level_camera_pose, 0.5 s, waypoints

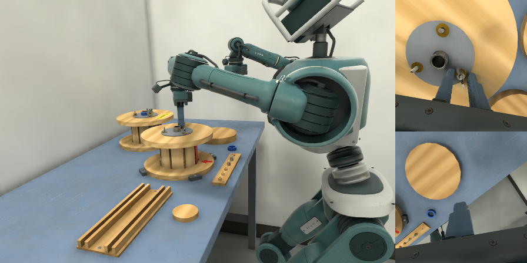R 170 205 1355, 0 100 0, 73 0 68, 0. L -74 266 1059, -1 100 0, -13 -1 99, 24. Base. Camera 424, -1 28 96, 100 5 0
R542551589500600500573500568000 L481567515499600500487499599024 B500500500

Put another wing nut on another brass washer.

R542551589500600500573500569000 L492559513499600500463499593024
